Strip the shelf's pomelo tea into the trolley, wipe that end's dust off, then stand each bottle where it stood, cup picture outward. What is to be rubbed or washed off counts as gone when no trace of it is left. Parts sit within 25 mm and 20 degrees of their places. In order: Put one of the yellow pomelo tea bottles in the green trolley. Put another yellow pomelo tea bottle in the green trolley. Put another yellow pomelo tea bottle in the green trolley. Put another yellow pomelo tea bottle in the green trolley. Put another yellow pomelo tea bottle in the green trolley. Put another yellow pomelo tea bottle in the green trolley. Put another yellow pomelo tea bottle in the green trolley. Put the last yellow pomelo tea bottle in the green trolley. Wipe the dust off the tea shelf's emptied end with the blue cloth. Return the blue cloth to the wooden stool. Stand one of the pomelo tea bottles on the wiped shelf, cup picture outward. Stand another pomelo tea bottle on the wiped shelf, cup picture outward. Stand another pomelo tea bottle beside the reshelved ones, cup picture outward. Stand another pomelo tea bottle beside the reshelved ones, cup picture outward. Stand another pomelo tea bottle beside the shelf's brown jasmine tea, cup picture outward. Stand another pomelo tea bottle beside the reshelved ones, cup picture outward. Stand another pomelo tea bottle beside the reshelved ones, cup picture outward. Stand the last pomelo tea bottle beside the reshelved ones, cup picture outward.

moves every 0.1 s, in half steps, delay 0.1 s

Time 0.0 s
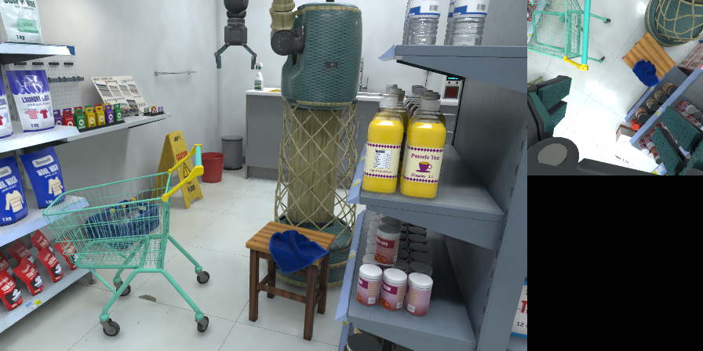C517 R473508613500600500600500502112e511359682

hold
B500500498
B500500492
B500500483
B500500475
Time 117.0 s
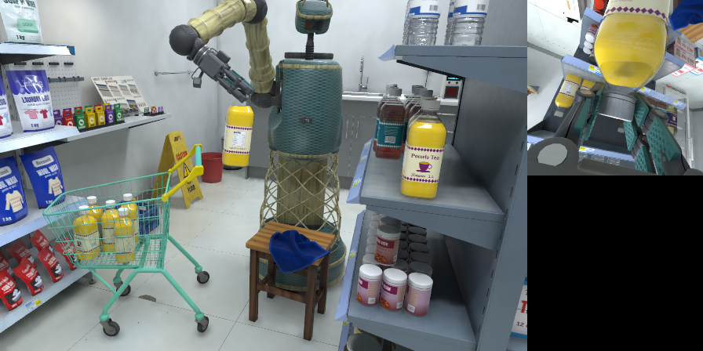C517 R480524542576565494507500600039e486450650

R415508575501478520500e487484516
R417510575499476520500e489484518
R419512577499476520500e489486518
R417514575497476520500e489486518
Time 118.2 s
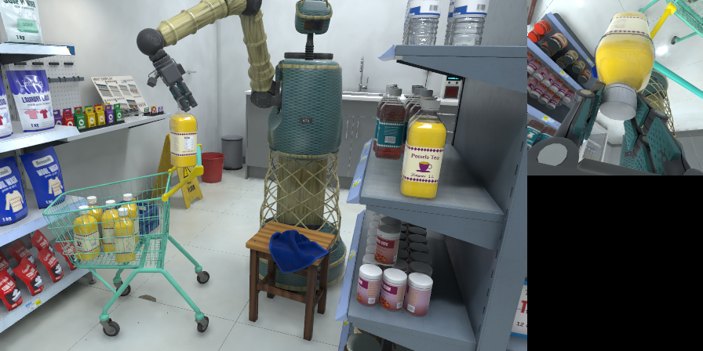C517 R430539589544588520457502590039e483443657

R431524585493474516500e549518474
R433524583493474516500e541518476
R435524583493472514500e523510487
R437524586491472514500e516510489
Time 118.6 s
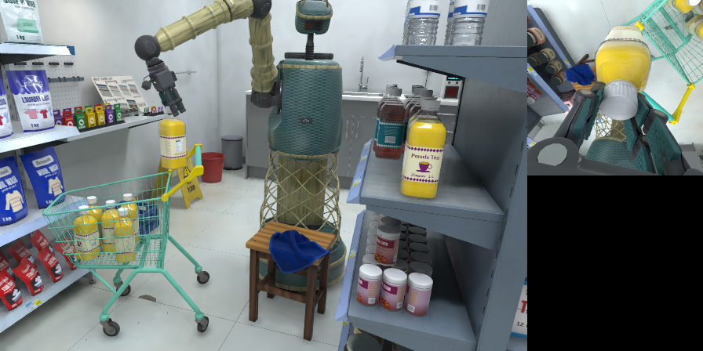C517 R415546607531593521440502580039e493446652

R437524588491474514500e508506494
R437524586491474514500e506508492
R439522586490474512500e492498502
R438524588488474512500e477486515
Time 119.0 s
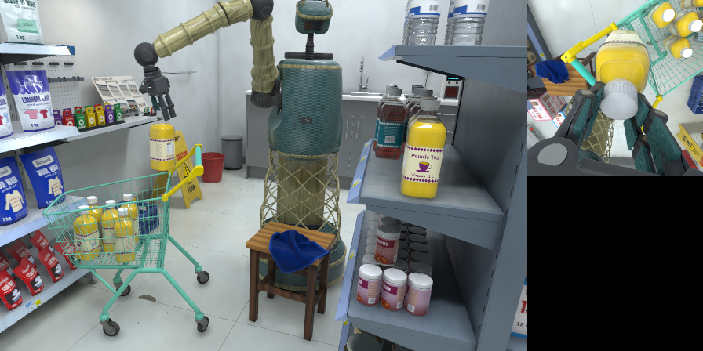C517 R402554625519596520425501566039e494447651

R438524590488474512500e476492509
R440524588488474510500e465488517
R443524586488472510500
R442524590486472509500e444478538
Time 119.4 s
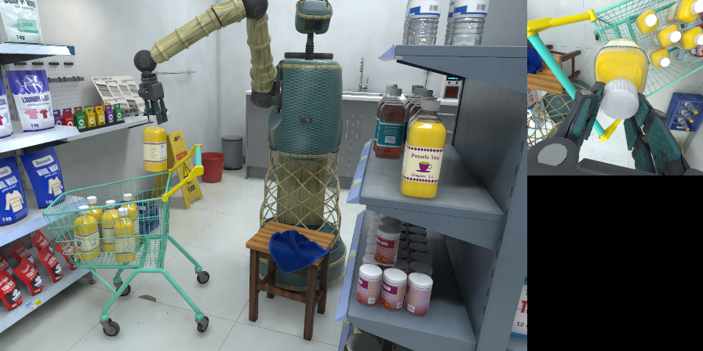C517 R387562646509599514412501548039e483444655

R442522590486474507500e441484534
R449522580488478506500e432480543
R455524570490480506500e430478553
R466528555490484504500
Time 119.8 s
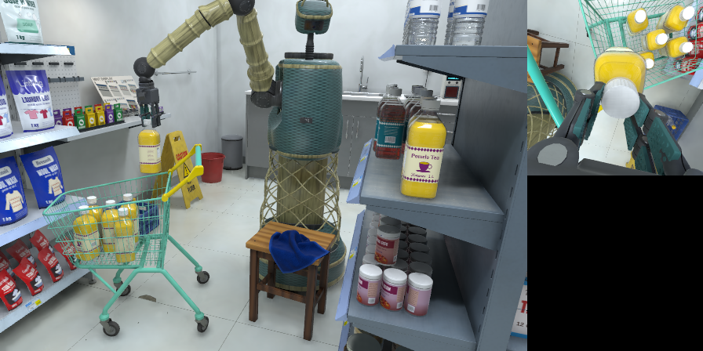C517 R375570664503600506405501531039e469441664

R479526537492488504500
R489522522
R496512510
R498502504
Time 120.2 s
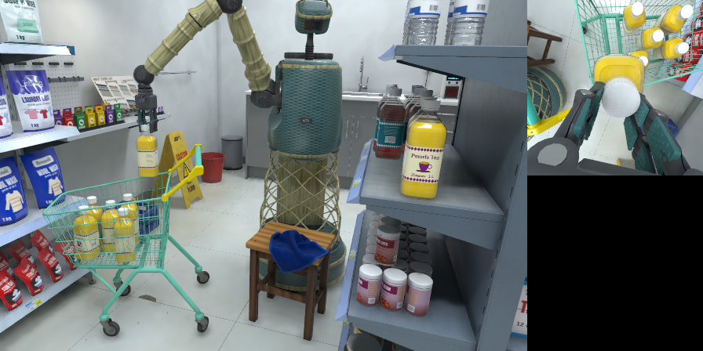C517 R371577671501600503403500524039e461440668

R500496502
R502492500
R504490498496498500500
R502490498
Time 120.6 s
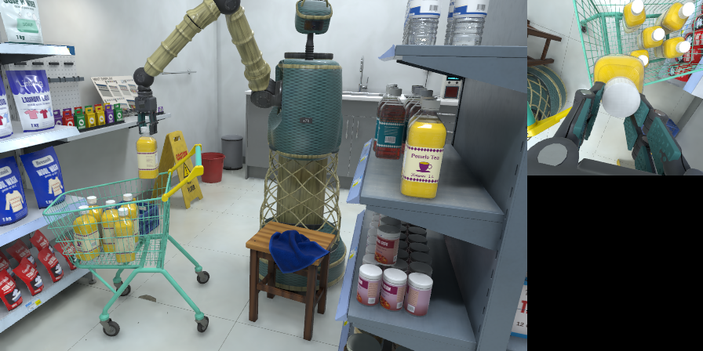C517 R370578672501600503403500524039e460441668

hold
R502496502
R504506502
R504524504
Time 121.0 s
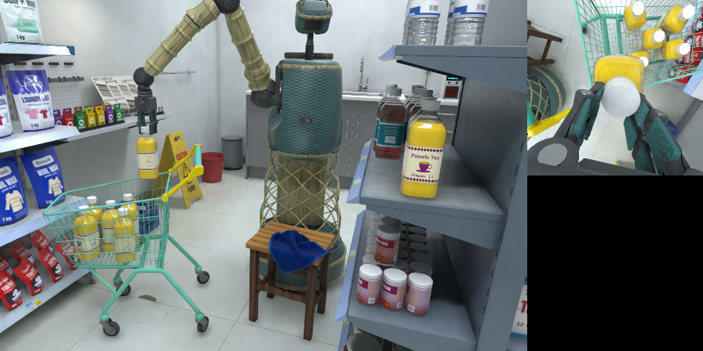C517 R370578671501600502403500523039e460440669

R504546506
R504566506
R506582504e440534500
R506590504e432540501
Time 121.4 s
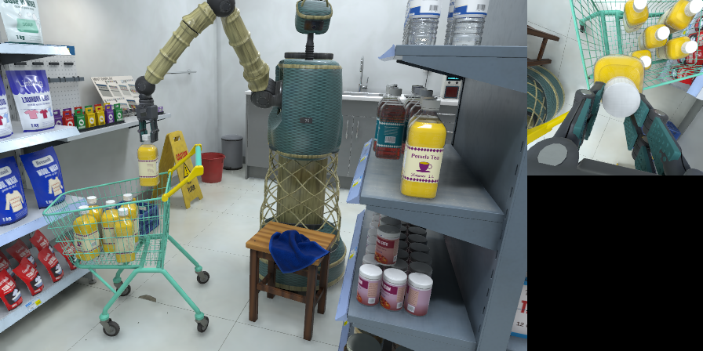C517 R371592672500600502403500524039e450446667

R504594502e428544501
R502594500e426548503
R504592500e428552505
R504592500e428554509
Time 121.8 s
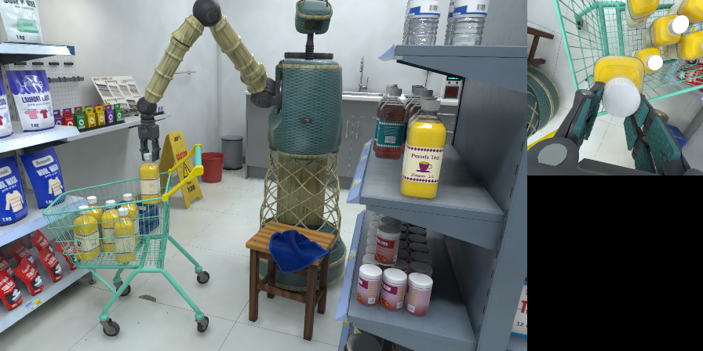C517 R371612673500600502403500524039e438455666

R502592500e426560511
R502594500e425562513
R502594500e427566515
R502586500e435564515
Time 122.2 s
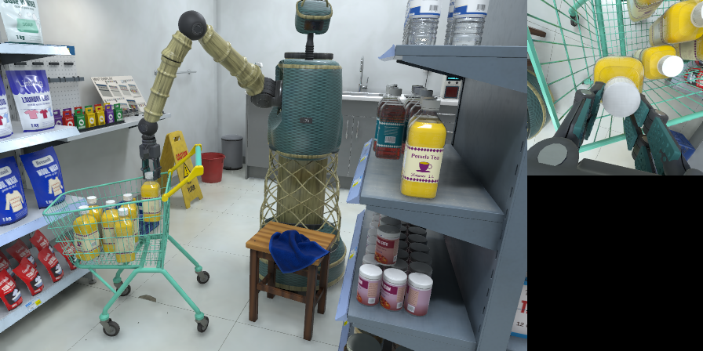C517 R371638673501600502403500524039e420473666

R502572500e443558518
R504554500e455546516
R504536500e467534515
R504522500e478524511
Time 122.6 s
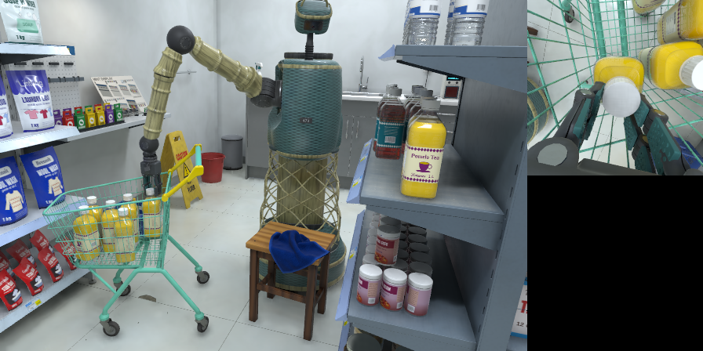C517 R371655673501600502403500524039e410484667

R504512500e484520507
R504504498e488512508
Re492512504
Re492512504
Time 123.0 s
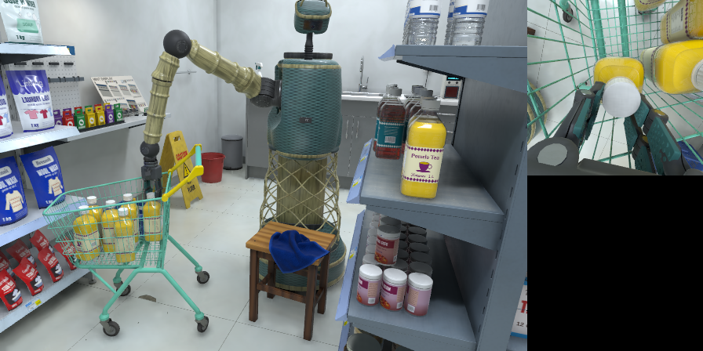C517 R371658673500600501403500523039e409485668

hold
hold
R500508500500500500516
hold
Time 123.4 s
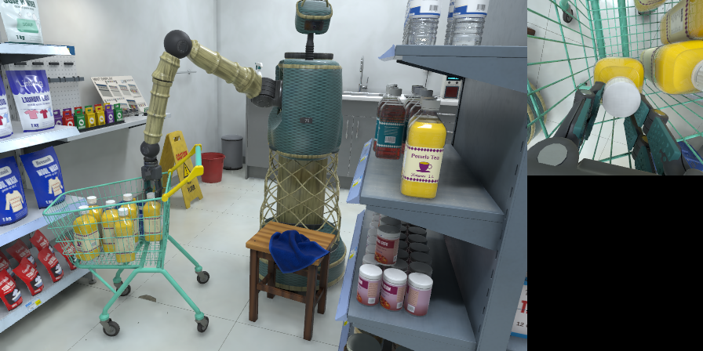C517 R371658673500600501403500523039e408486669

hold
hold
hold
hold
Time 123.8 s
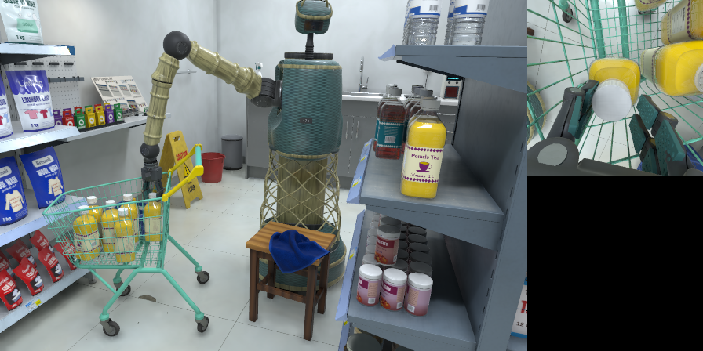C517 R371659673500600501403500523055e408487669

R500492502e504494498
R500482502e508486498
R502462500e518470499
R502436500e534452495
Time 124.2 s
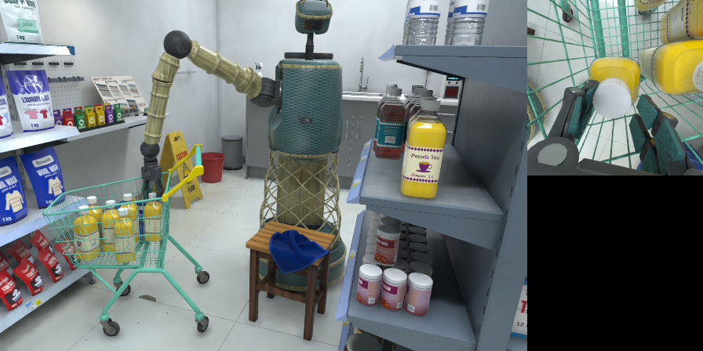C517 R371658673500600501403500523055e409485668

R504414496500502500500e552436490
R506400488502504500500e569428485
R513400470502508498500e585436467
R524414447500514498500e598452448
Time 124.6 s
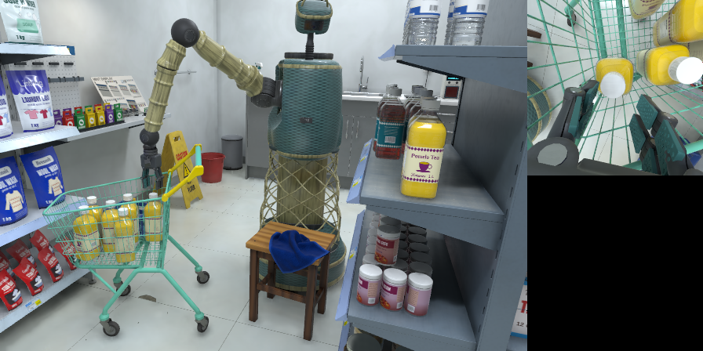C517 R372638671500600501403500526055e424469665

R533428427500518500500e605468436
R537438419502522500500e607480434
R539442413502524498500e609490436
R542444412500522498500
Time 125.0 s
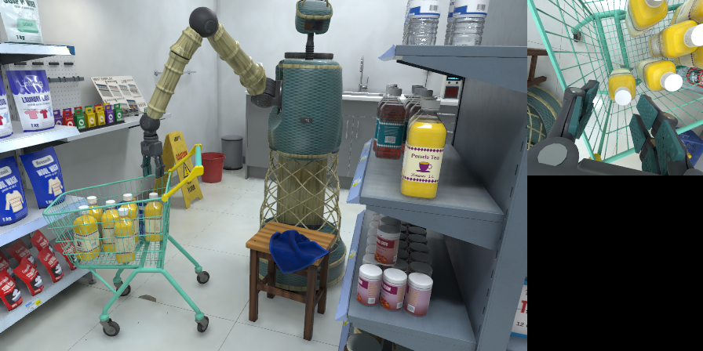C517 R378624658500600501407500537055e441464655

R542446412500522500500
R541444414500522498500
R545444416502522498500
R545444418502522498500
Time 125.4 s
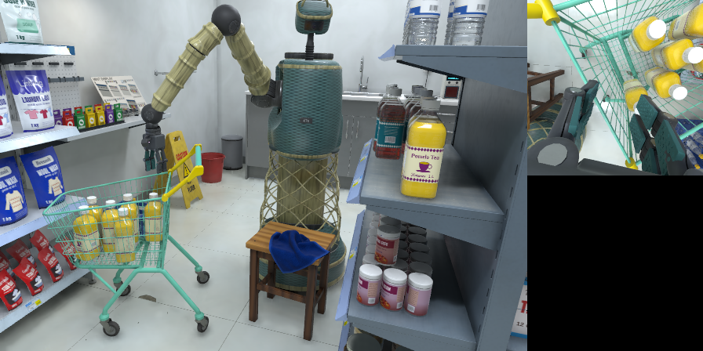C517 R387612638501600502415500553055e464463644

R547444418502524498500e587506473
R547444418502524496500e581506479
R549444420504522496500e575508483
R551446422504522494500
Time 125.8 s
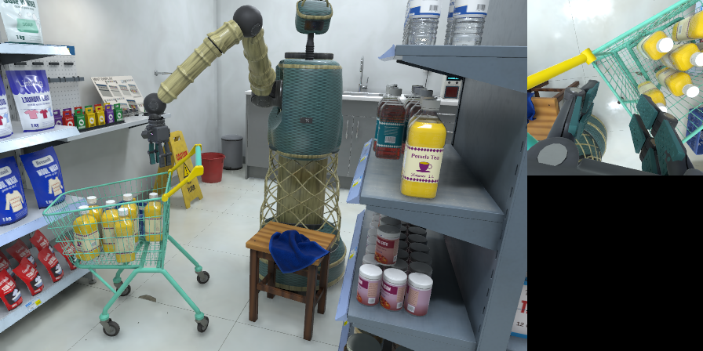C517 R397600620503600503426500567055e485464637

R555444424504522494500
R557444426504522494500
R559444426504524492500
R561444428504524490500
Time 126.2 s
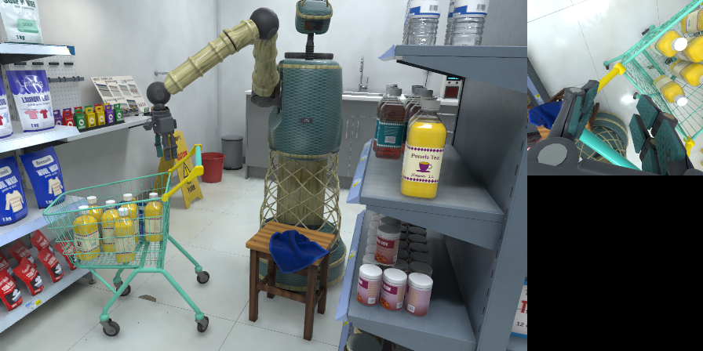C517 R410586601508599506440500580055e503467634

R563446430506522488500
R569446433507522486500
R573446437507522486500
R574444441507522484500
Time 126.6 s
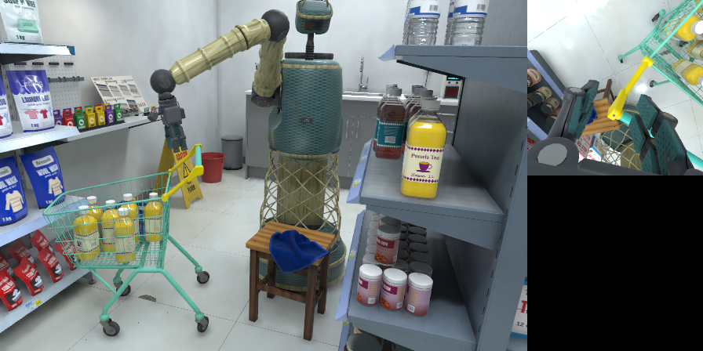C517 R425574586518598509455500590055e512468634

R578446445505522482500
R582448449505522480500
R586448455505522476500
R590448460505520474500e487464524
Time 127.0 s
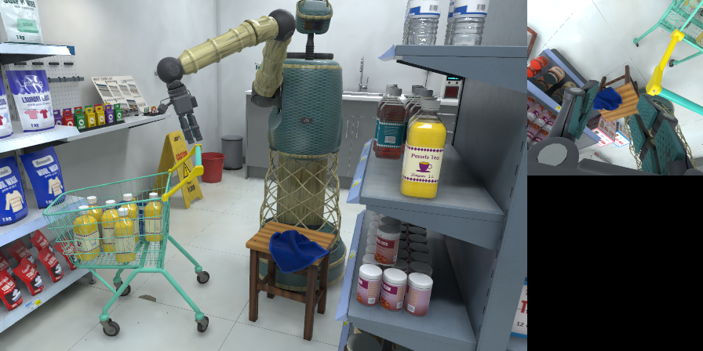C517 R443562574531594510471500596055e516466636

R592450462505520472500e475454531
R592452464505520472500e479460527
R594456462503518472500e473460529
R596456458501518472500e477464527
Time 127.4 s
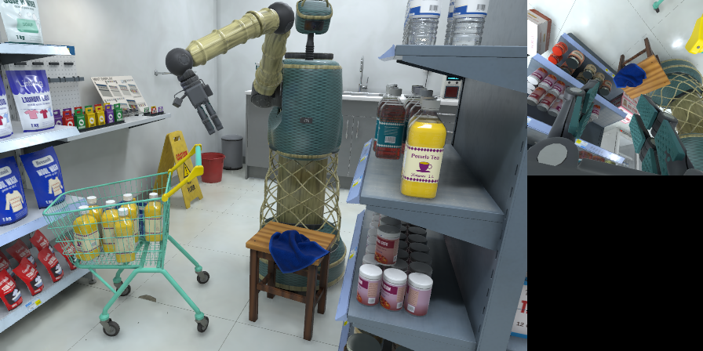C517 R460553567548588508484499599055e513459641

R594456458501518470500e489478518
R594460456499516470500e498488510
R594464452499516472500e496488510
R594466452499516472500e473478517
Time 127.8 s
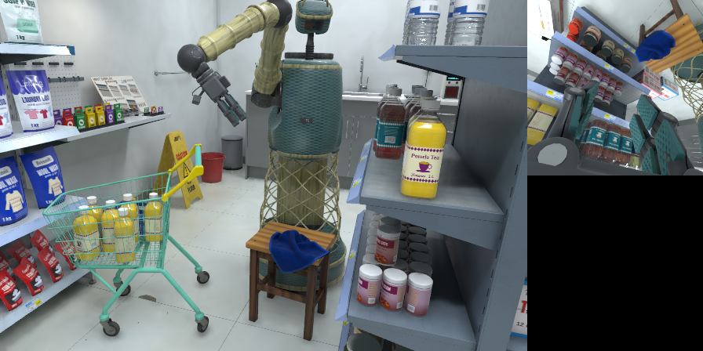C517 R481544557565576502497500600055e512454644

R594466450497516472500e471480515
R592466448495516472500e488492508
R594468446495514472500
R594470444495514474500
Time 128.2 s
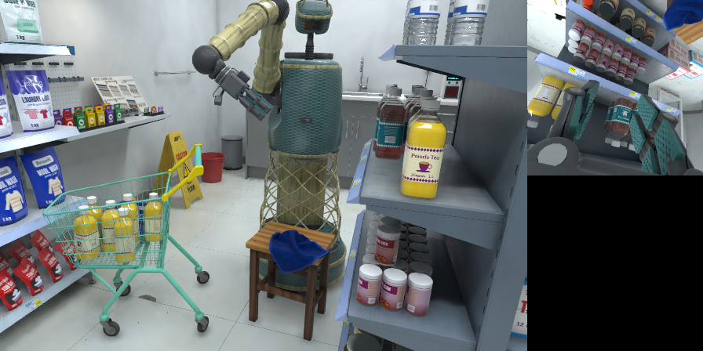C517 R504536545580560493509500600055e509452646

R590472444495514474500
R590472442493514472500
R590474442493514474500
R590476440493512474500
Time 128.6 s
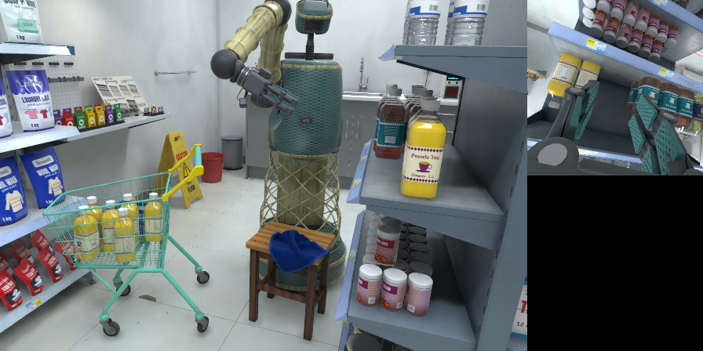C517 R522531534588546485517500598055e511454645

R590478440493512474500
R587480437493514474500
R587480437491514476500
R588480439491512476500
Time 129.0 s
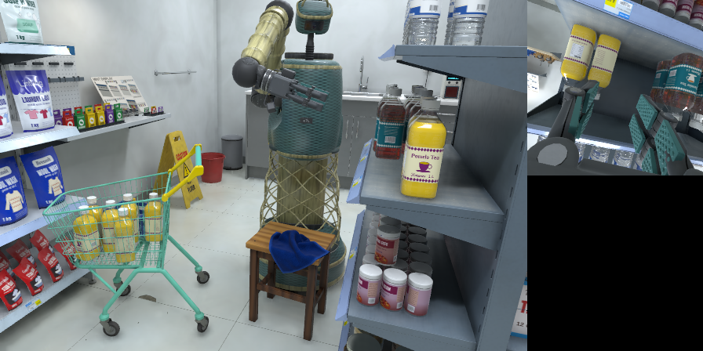C517 R542526521593528476525499597055e513458641

R592484442493510478500
R594490446493508484500
R598492452494506490500e511532478
R600496458e505532480
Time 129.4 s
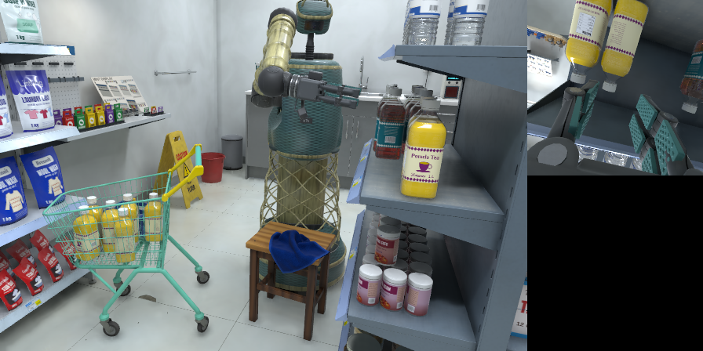C517 R565523507594512469531500595055e518468635

R592496464498504498500e519532483
R583500469e515532485
R567500477e503526486
R539498484
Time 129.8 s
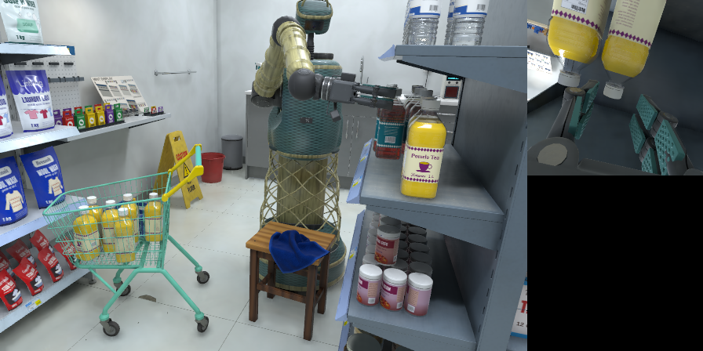C517 R584522501594511469532500595055e520474631

R516498491
hold
hold
hold
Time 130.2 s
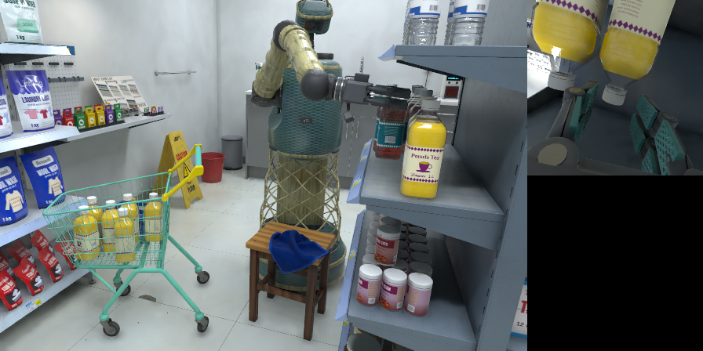C517 R590522498594511468532500595055e521477630

hold
hold
R508500496
R518502493
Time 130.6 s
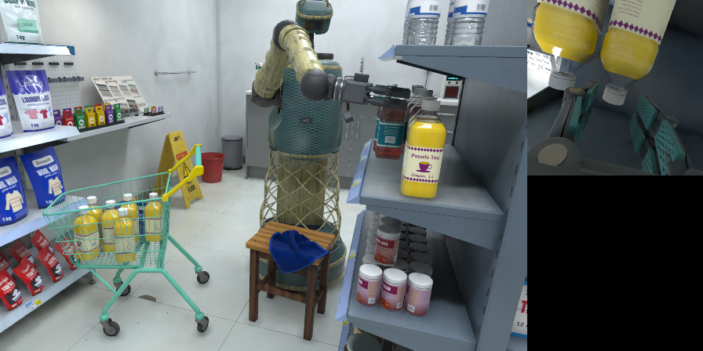C517 R589522498594510468533500595055e521477630

R534506489
R545504486e508526488
R549504484e501530484
R543502484e507530486
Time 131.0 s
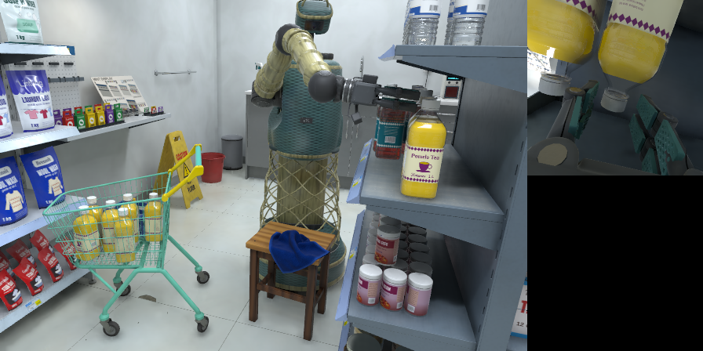C517 R596523496594511468532500595055e524481628

R537500487
R528498493
R512498496
R502500500
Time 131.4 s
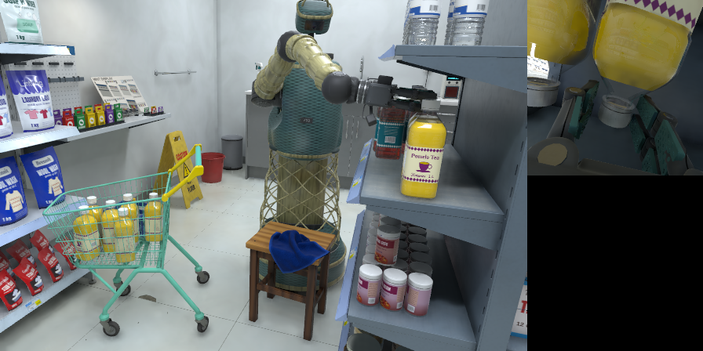C517 R605523493594511468533500595055e526487626

hold
hold
R500498500500500500460
R500500500500500500460
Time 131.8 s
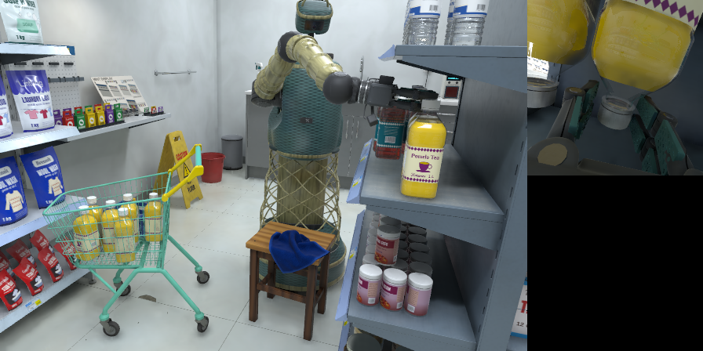C517 R605523493594510467533500594055e526487626

R500500500500500500460
R500500500500500500490
R500500500500500500490
R500500500500500500490
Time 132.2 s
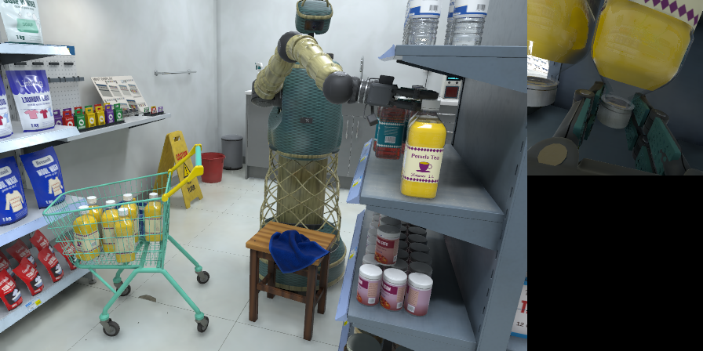C517 R604523493594510467533500595040e526487626

hold
hold
hold
R500494500
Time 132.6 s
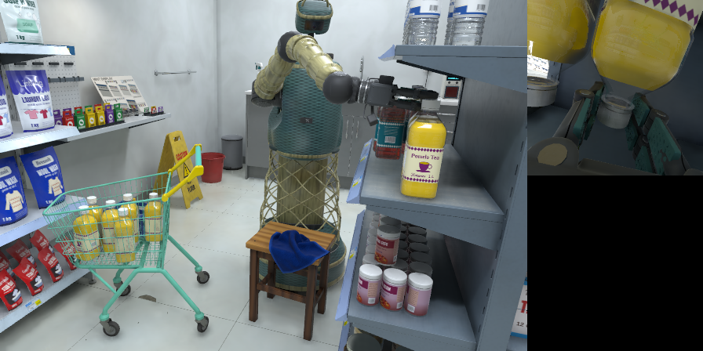C517 R604523493594510468533500595040e526487626

R496488502
R482484507
R463482515
R441482522
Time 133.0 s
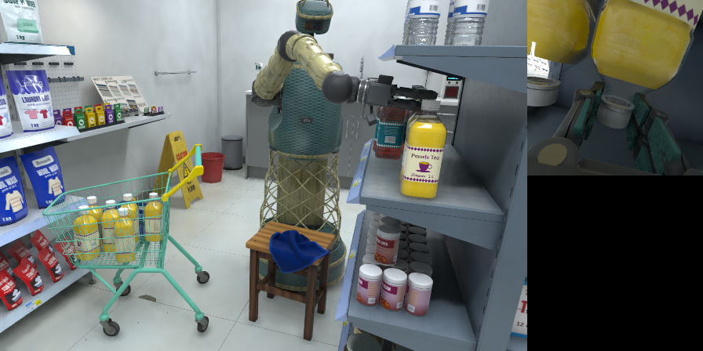C517 R603523493594511467533500594040e525485627

R427484527
R415490533
R405490534e441452520
R399490536e437454522
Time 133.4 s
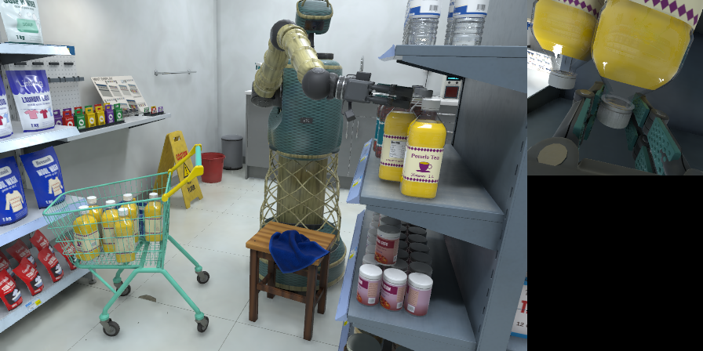C517 R588521499594511467533500594040e518475631

R394490538e439456522
R396492538e439462522
R396492538
R394492538500498502500
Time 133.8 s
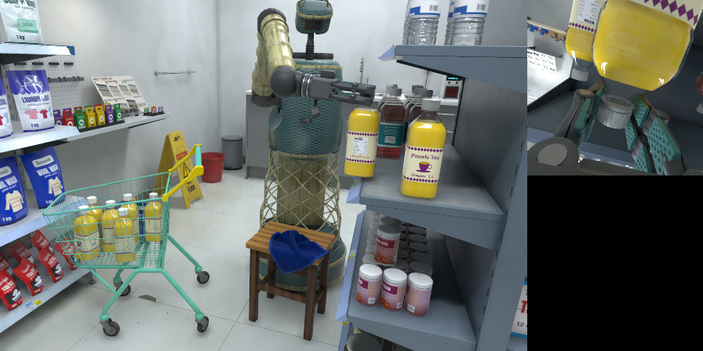C517 R565521506594511467533500594040e504465635

R396494540500498506500
R400498546502494512500
R402502550505492518500
R402506550507490524500
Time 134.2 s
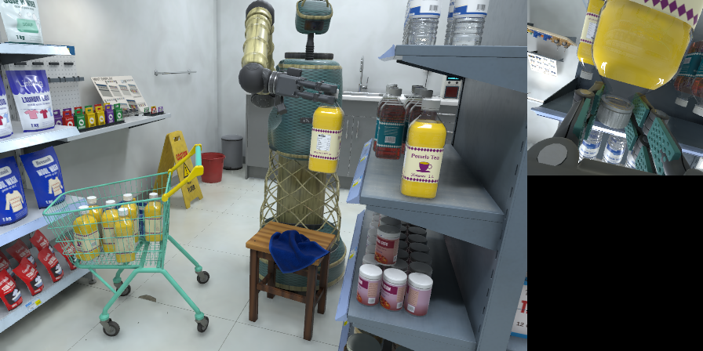C517 R543521515594516469532500595040e494458641

R402508552505488526500e481474523
R404508554505488528500e481476523
R404508554505488528500
R406508556505486528500
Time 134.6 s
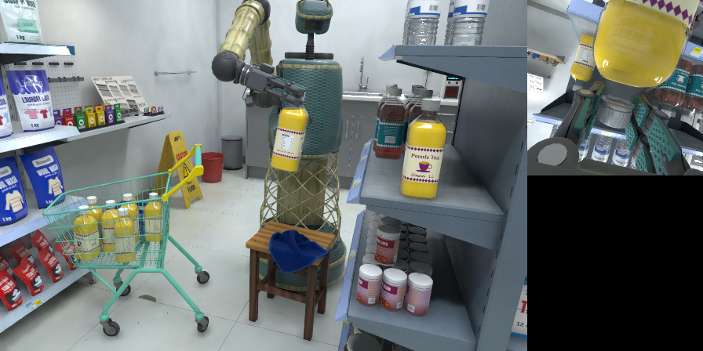C517 R519525528590537479523499597040e490451648

R406510556503484528500
R404512556503484528500
R404510556503482528500e488490512
R406508556503480528500e486490509
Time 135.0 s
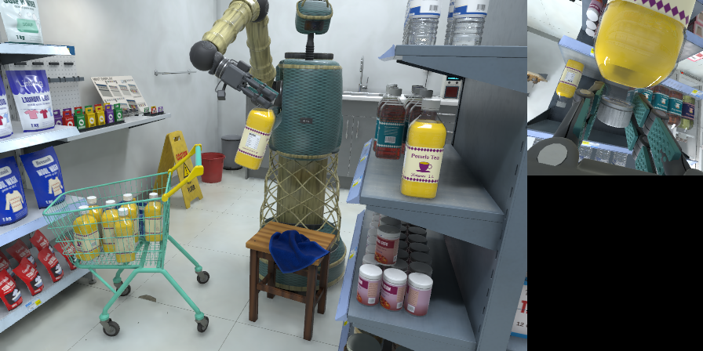C517 R500528538584553488514500599039e488449650

R404508558503480528500e492492508
R406510558501480528500e494492508
R408510560499478528500e494492510
R405508562499474526500e492492510
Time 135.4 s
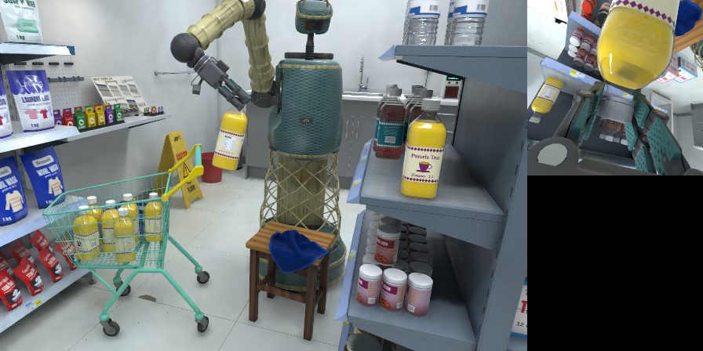C517 R477532552572569501498500600040e484446653

R405508562499472526500e492494508
R407510562497472524500e492492510
R409510564495470524500e489490514
R409508566493468522500e493488514
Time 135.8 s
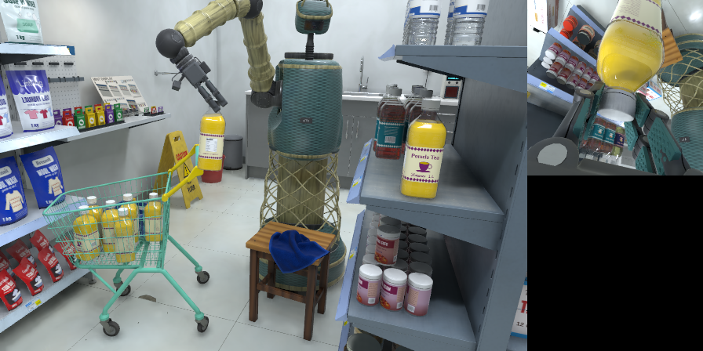C517 R457536566558580513478500598040e481445655

R409510566493466520500e516496501
R413514567493466520500e534502489
R417518569493468520500e553510480
R417518571493470520500e561518472
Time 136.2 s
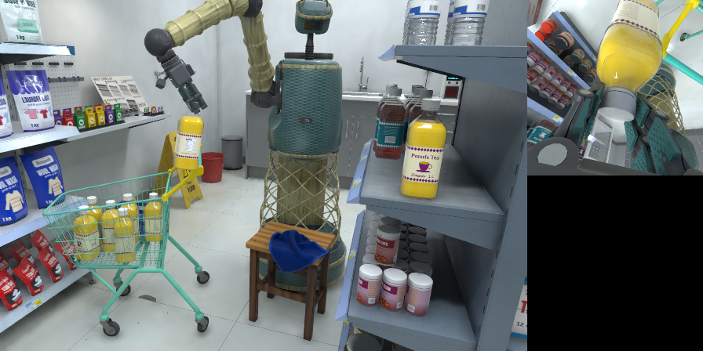C517 R440539578545587520458502591040e484444655

R417518571491472518500e551518474
R419520571493472518500e541518476
R419522571491472518500e525510487
R421524571491474518500e518512489
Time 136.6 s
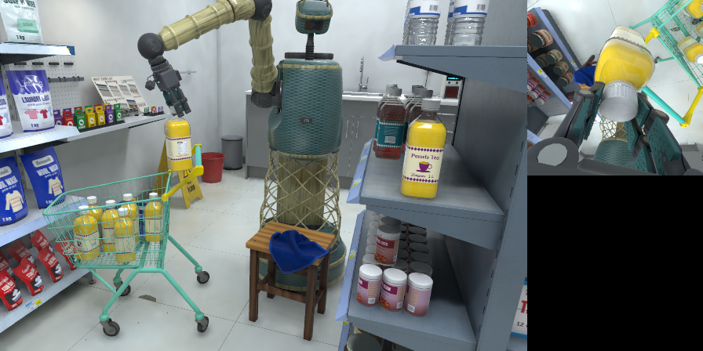C517 R420546595530593522438502578040e493448650

R421524573489474516500e506508492
R421526573489474514500e502512488
R421524573489476514500e488504496
R423526573489476514500e476494507
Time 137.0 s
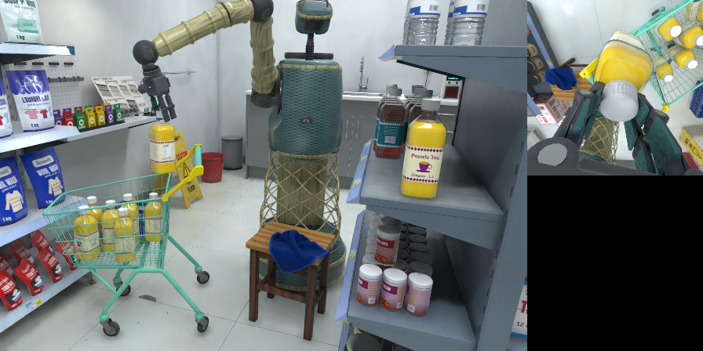C517 R405553609519596519426501567040e493450648

R425526573488476512500e474502501
R425528573486478509500e466500507
R425528573486478511500e449486522
R427528573488478510500e437478536
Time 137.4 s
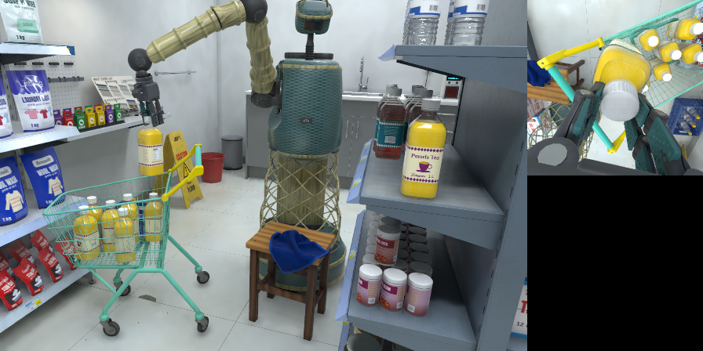C517 R388561625510599513415501553040e486450649

R429526569486480509500e428476543
R440528562488482508500e428480541
R450528550490486506500e443494524
R467530535492490504500e462512502
